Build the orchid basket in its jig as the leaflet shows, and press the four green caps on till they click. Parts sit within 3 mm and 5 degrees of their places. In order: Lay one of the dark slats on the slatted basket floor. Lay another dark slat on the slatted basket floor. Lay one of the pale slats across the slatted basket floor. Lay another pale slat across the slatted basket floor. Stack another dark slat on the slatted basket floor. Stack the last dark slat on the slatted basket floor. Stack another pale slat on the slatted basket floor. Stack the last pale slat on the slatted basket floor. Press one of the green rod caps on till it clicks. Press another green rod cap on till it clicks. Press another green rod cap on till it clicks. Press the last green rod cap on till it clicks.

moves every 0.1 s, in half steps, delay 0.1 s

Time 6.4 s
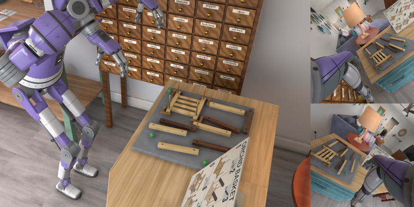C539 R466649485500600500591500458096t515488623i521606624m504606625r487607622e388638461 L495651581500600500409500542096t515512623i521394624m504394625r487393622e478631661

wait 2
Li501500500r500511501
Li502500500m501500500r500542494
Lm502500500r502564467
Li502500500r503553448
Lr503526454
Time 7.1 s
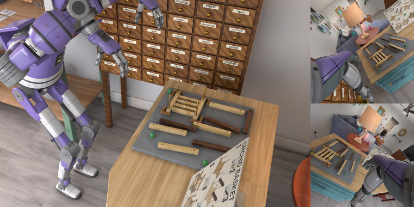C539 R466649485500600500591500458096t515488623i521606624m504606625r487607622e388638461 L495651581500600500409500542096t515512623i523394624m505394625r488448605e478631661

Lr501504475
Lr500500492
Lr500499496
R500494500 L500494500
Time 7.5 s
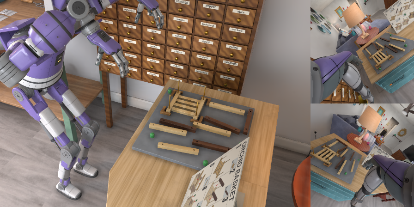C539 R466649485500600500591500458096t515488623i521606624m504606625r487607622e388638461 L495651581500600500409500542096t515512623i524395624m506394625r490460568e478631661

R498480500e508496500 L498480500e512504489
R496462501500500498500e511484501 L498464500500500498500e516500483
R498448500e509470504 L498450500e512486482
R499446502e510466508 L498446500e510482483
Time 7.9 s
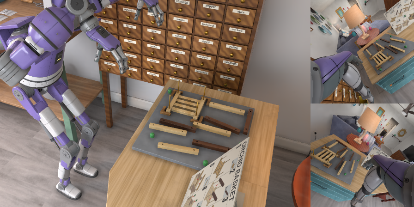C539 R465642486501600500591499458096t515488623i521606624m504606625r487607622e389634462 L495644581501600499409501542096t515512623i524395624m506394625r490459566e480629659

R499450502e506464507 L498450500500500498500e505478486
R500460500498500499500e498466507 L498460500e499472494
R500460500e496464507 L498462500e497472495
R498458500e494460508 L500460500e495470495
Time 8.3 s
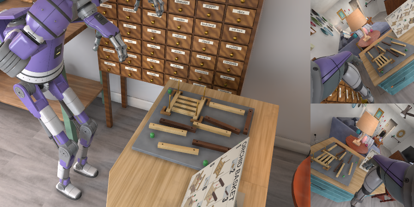C539 R465632486502600499591498458096t515488623i521606624m504606625r487607622e390626463 L495634581502600499409502542096t515512623i524395624m506394625r490459566e480624656

R498460500e492460508 L500460500e492470494
R500462500e492460510 L500460500e492472494
R502466500e493462512 L502466500e492476492
R504480499500500502500e491468513 L503478497500500502500e490486492
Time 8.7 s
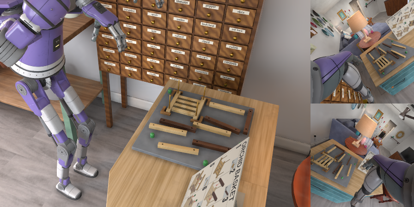C539 R465624486502600499591498458096t515488623i521606624m504606625r487607622e389619465 L495626581502600499409502542096t515512623i524395624m506394625r490459566e479619655

R506496499503500503500e490478511 L505494497501500504500e490498492
R505506497e495494505 L506506499e496508493
R503512497
hold
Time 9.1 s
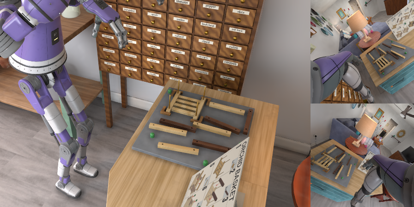C539 R466622486500600500591500458096t515488623i521606624m504606625r487607622e387615467 L496624581500600500409500542096t515512623i524395624m506394625r490459566e477618654

hold
hold
B503499499
B510497496
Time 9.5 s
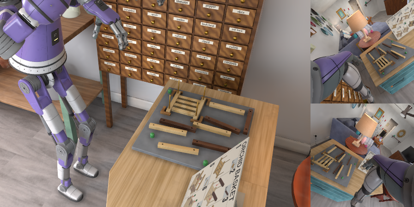C539 R466622486500600500591500458096t515488623i521606624m504606625r487607622e387615467 L495624581500600500409500542096t515512623i524395624m506394625r490459566e478618653

B521493492
B532489488
L506502492 B542486484
B550483481
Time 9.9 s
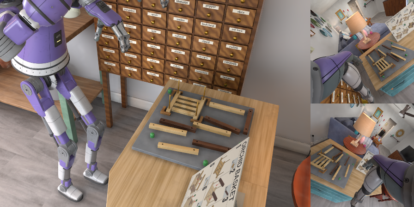C539 R470622476500600500589500455096t515488623i521606624m504606625r487607622e393615457 L503624570500600499411500545096t515512623i524395624m506394625r490459566e490618641

B556480479
B559479478
R499498498 B562479477
B562479476
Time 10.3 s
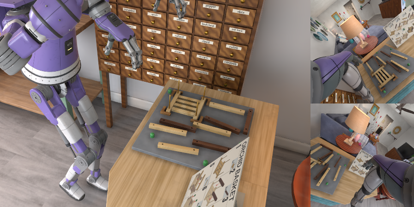C539 R480622455500600500587500450096t515488623i521606624m504606625r487607622e401615443 L518624547500600500413500550096t515512623i524395624m506394625r490459566e506618621

B557480478
B553481480
B546484482
B538487485
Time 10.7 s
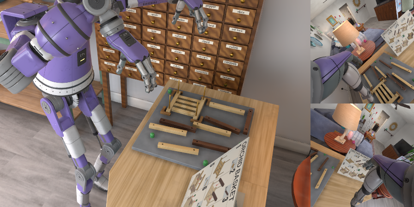C539 R492622426500600500583500444096t515488623i521606624m504606625r487607622e412615418 L536624515500600500417500556096t515512623i524395624m506394625r490459566e531618588

B529490489
B518494493
B508498497
hold
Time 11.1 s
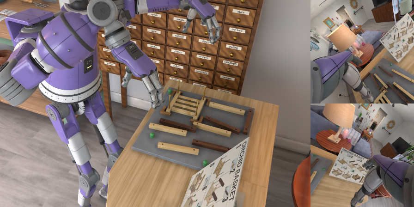C539 R496622414500600500581500442096t515488623i521606624m504606625r487607622e415615411 L543624502500600500419500558096t515512623i524395624m506394625r490459566e538618577

hold
hold
hold
hold
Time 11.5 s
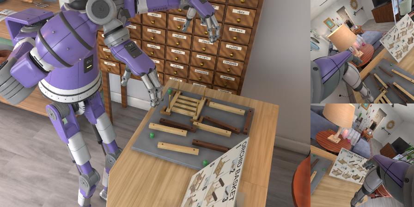C539 R495622415500600500581500442096t515488623i521606624m504606625r487607622e414615412 L542624503500600500419500558096t515512623i524395624m506394625r490459566e538618578

hold
hold
E502502
E513518
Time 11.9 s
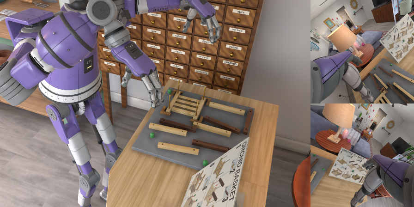C539 R495622415500600500581500442096t515488623i521606624m504606625r487607622e415615411 L542624503500600500419500558096t515512623i524395624m506394625r490459566e538618578

E532543
E548563
E548563
E534544
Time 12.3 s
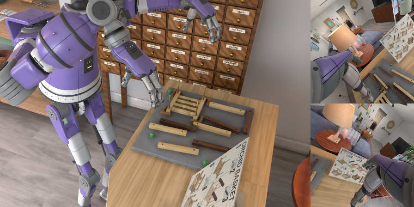C539 R495622415500600500581500442096t515488623i521606624m504606625r487607622e415615411 L542624503500600500419500558096t515512623i524395624m506394625r490459566e538618578

hold
hold
hold
hold
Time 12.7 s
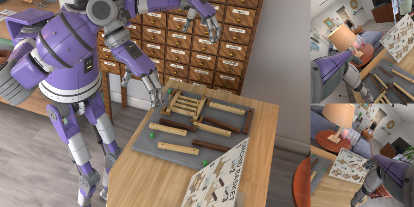C539 R495622415500600500581500442096t515488623i521606624m504606625r487607622e415615411 L542624503500600500419500558096t515512623i524395624m506394625r490459566e538618578

hold
hold
L504528499t500497501i500506501m500503500e497500521
L510558500500498500500t500491501i500512501m500509500e495514534
L525576501t500488501i500514501m500512500e497532531
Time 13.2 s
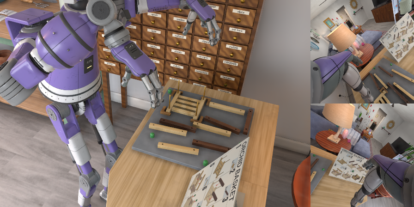C539 R495622415500600500581500442096t515488623i521606624m504606625r487607622e414615411 L543630503500600500418500558095t515509624i524401625m506397625r490459566e537619581

L539586500500496500500t500489500i500512500m500512500e496542530
L549588499500494500500t500489500i500511500m500512500
L555580498500494500500t500487500i500511500m500512500
R500502500 L561582499500494500500t500486500i500511500m500512500
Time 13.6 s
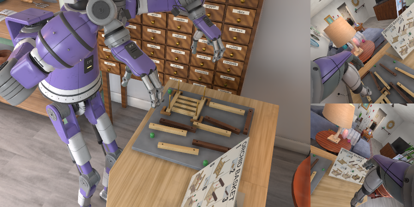C539 R495622415500600500581500442096t515488623i521606624m504606625r487607622e414615411 L553648503500600500417499555065t515494624i524416626m506413625r490459566e536628586

L564576500498492498500t500488500i500511500m500512500
L567576499500492498500t500489500i500512500m500512500
L569574497500492500500t500490500i500506500m500511500
L569572497500492500500t500492500i500505500m500505500
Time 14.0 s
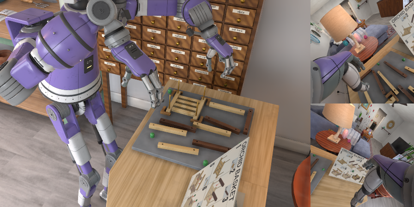C539 R495622415500600500581500442096t515488623i521606624m504606625r487607622e414615411 L567665502499600500414499550036t515480624i524429626m506427625r490459566e536635587

L569570497498492498500t500497500m500504500
L571570498500492498500t500501500m500501500
L573572498500490498500t500494499i499504499m500505499r500500499
L573570496500492498500t500499500i500500499m500501500r500501500
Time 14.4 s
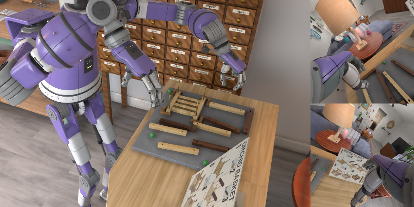C539 R495622415500600500581500442096t515488623i521606624m504606625r487607622e414615411 L581679502499600501411499546031t515477624i524431626m506431625r490459566e536640585

L571570497500492498500t500499500i500499500
L573570498498492498500
L571570498498492498500
L567574495500492498500
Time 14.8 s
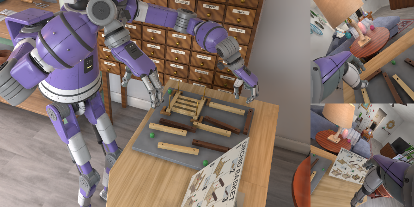C539 R495622415500600500581500442096t515488623i521606624m504606625r487607622e414615411 L597694502499600500409499540029t515475624i524431625m506432625r490460566e536645578

L554578496500492498500
L534572497
L512560497
L502536498
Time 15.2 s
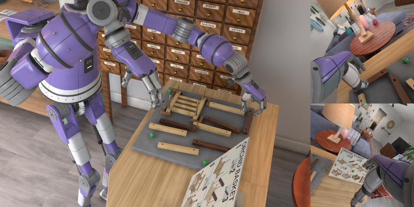C539 R495622415500600500581500442096t515488623i521606624m504606625r487607622e415615411 L606710502500600500407500537029t515475624i524431625m506432625r490460566e535651568

L500510500
hold
hold
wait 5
L500518500
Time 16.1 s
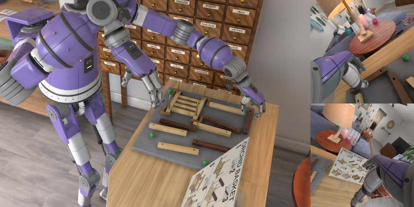C539 R495622415500600500581500442096t515488623i521606624m504606625r487607622e414615411 L606713502500600500407500536029t515475624i524431625m506432625r490460566e534653567

L500536500e497508488
L500540500e497508486
L502530500500500500500e497508488
L500524500
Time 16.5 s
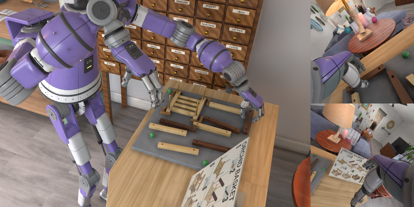C539 R495622415500600500581500442096t515488623i521606624m504606625r487607622e414615411 L606719502500600500407500536029t515475624i524431625m506432625r490460566e533655564

L500516500
L500508500
hold
L500500500
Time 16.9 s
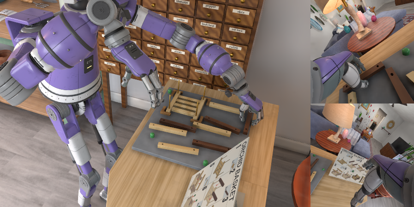C539 R495622415500600500581500442096t515488623i521606624m504606625r487607622e415615411 L606723502500600500407500537029t515475624i524431625m506432625r490460566e533656564

hold
Lt500498500i500503500m500503500
Lt500496500i500505500m500505500
Lt500496500i500505500
Lt500496500i500505500m500505500
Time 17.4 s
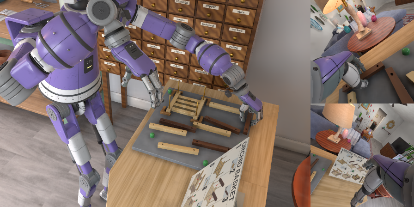C539 R495622415500600500581500442096t515488623i521606624m504606625r487607622e415615411 L606722502500600500407500536022t515472624i524435626m506436625r490460566e533656564

Lt500496500i500505500m500505500
Lt500496500i500505500m500505500
Lt500496500i500506500m500505500
Lt500499500i500501500m500501500
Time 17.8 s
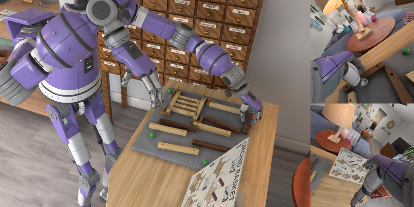C539 R495622415500600500581500442096t515488623i521606624m504606625r487607622e415615411 L606722502500600500407500536015t515470625i524439626m506439626r490460566e533656564

Lt500493498i499503498m500503498r500499499
Lt501487496i499505498m500505497r500500497
L498496500t501484494i499507497m500507496
L496472501500502500500t501485495r500500497
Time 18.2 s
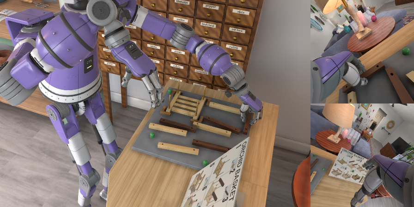C539 R495622415500600500581500442096t515488623i521606624m504606625r487607622e415615411 L606722502500600500407500536013t515469624i524440625m506440625r490460564e533656564

L491446506500508500500i499508498m500508497r500500497
L463440527500528500500r500500497
L432448546500550500500r500500497
L418460557500560502500
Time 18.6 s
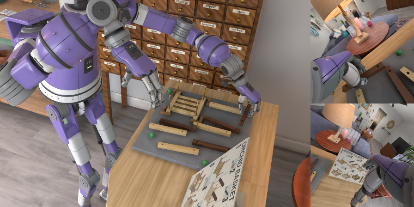C539 R495622415500600500581500442096t515488623i521606624m504606625r487607622e414615411 L598711507501600500416501554013t515468624i524440626m507440626r490460560e533652580

L413460558500564502500i498508497r500499497
L414464556500564502500
L414464556498566502500
L415464558499566504500t502485496r500499498
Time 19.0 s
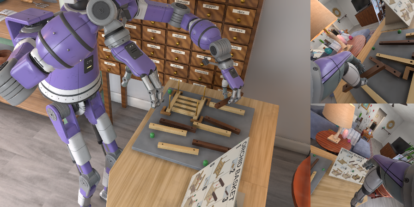C539 R495622415500600500581500442096t515488623i521606624m504606625r487607622e414615411 L580703519501600500450500587013t515468624i524441625m507440626r490459558e528645602

L415462558500564502500
L414468556500564502500
L415474558501566504500r499498499
L415482558501566504500
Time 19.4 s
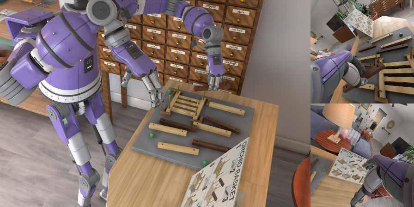C539 R495622415500600500581500442096t515488623i521606624m504606625r487607622e415615411 L561696531501600500496500600013t515469624i524441625m507441625r490458556e521637615

L418490555498562502500
L434496543498550502500
L450498534500538502500
L473500518501522504500
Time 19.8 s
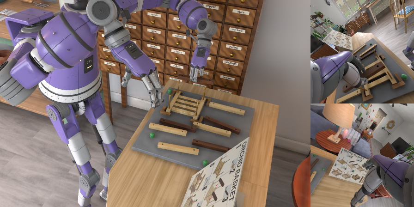C539 R495622415500600500581500442096t515488623i521606624m504606625r487607622e414615411 L547694541501600500533500594013t515469624i524441625m507441625r489456555e516632622

hold
hold
hold
hold
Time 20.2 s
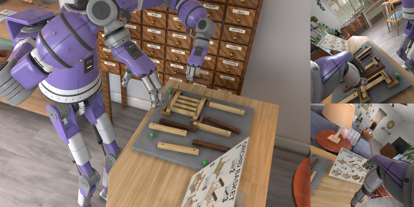C539 R495622415500600500581500442096t515488623i521606624m504606625r487607622e415615411 L546694542499600500536500593013t515469624i524441625m507441625r489456555e516632622

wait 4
L501508504498500498500
L501518506
L501520506498500500500
L500518502
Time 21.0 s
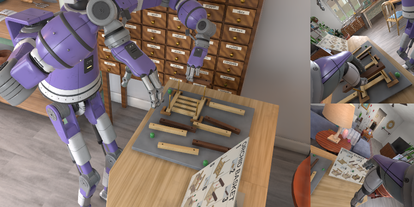C539 R495622415500600500581500442096t515488623i521606624m504606625r487607622e415615411 L546697543500600499536501593013t515469624i524441625m507441625r489456555e516632622

L500516500
L500516498
L500516500
L500520500
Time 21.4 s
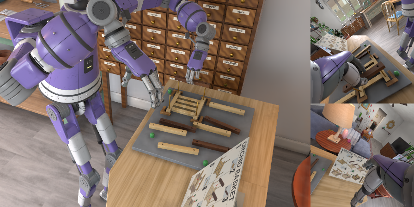C539 R495622415500600500581500442096t515488623i521606624m504606625r487607622e415615411 L546700542500600498536502593013t515469624i524441625m507441625r489456555e516634621

L500532500
L500544500
L500552500e508512490
L500556500
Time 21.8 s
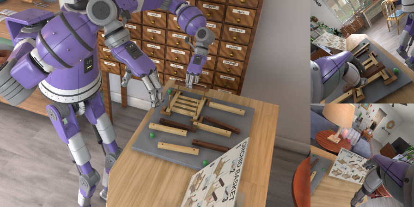C539 R495622415500600500581500442096t515488623i521606624m504606625r487607622e415615411 L546707543500600498536502593013t515469624i524441625m507441625r489456555e517636620

L502548500
L498542500
L500524500
hold
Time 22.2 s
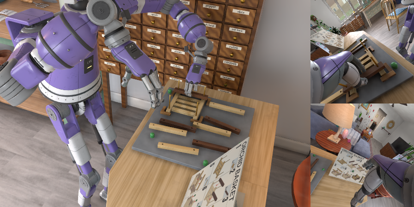C539 R495622415500600500581500442096t515488623i521606624m504606625r487607622e415615411 L546718543499600498536502593013t515469624i524441625m507441625r489456555e518640618

L500500500
hold
Lt502488497i499505499m499506498
Lt501496499i500502499m500502499
L500498500t500501500i500499500m500499500
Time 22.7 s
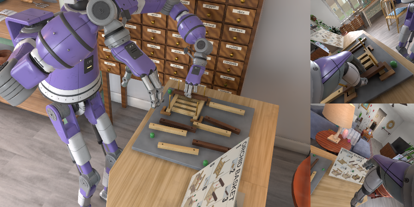C539 R495622415500600500581500442096t515488623i521606624m504606625r487607622e415615411 L546718542500600498536502593013t516469624i524440626m506440626r489456555e518640618

Lt500501500m500499500
Lt500502500i500498500m500498500
L500498500t500502500i500498500m500498500
L500492500t500506500i500493500m500493500r500501502
